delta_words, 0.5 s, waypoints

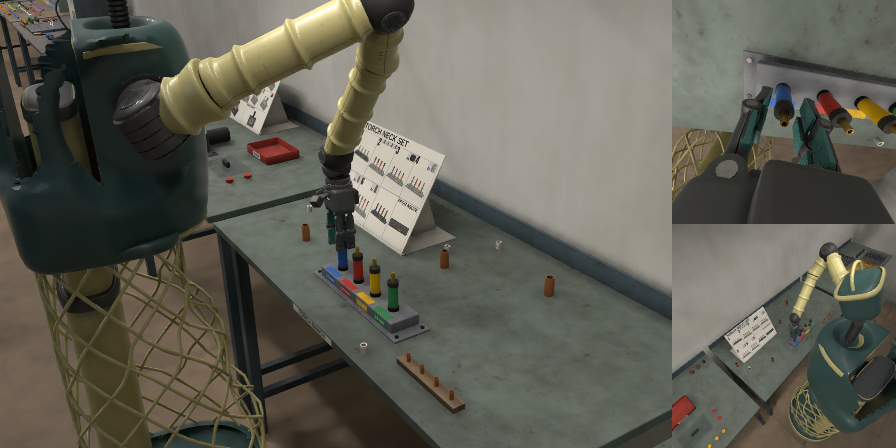R -30 837 1673, 1 100 -6, 38 -6 -92, 40. Base. Camera 957, -2 43 90, 100 5 0

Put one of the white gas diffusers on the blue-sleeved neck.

R up 10 near 1 open 1 B500500500
